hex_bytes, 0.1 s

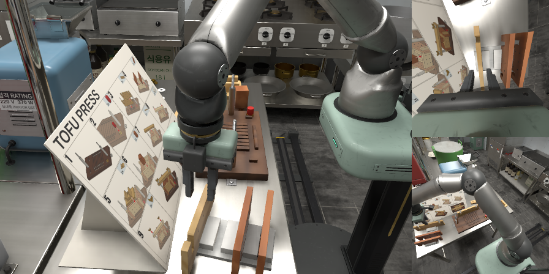R -5 405 444, 0 100 0, 97 0 -25, 28. Camera 522, 1 55 84, 100 -1 0

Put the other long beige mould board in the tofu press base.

8007FF882800800800BEB
